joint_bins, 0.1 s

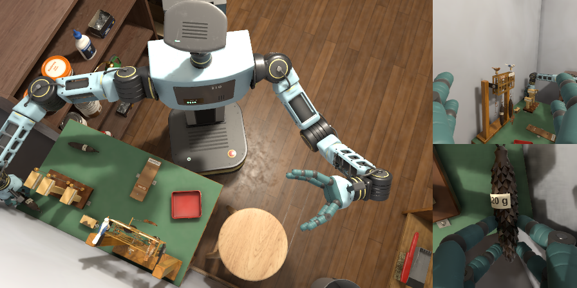R joints 118 100 -118 66 -96 77 -167, 331 -725 44, 15 -12 -98, 69 -69 19, 19, tips 18 -15 134, 19 21 135, -19 20 135, -19 -9 132. L joints 56 28 3 82 -59 86 -130, 517 194 438, 7 -98 18, -100 -7 0, 112, tips 19 66 131, 19 -66 131, -19 -66 131, -19 66 131. Torso joints 568. Base. Camera 582 -25 1237, -28 4 -96, 13 99 0

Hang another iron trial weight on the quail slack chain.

130 130 139 131 122 138 128 9 128 128 128 128 128 128 128 128 128 128 128 128 128 128 128 128 128 128 128 255 128 128 128 128 128 128 128 128 128 128 128 128 128 128 128 128
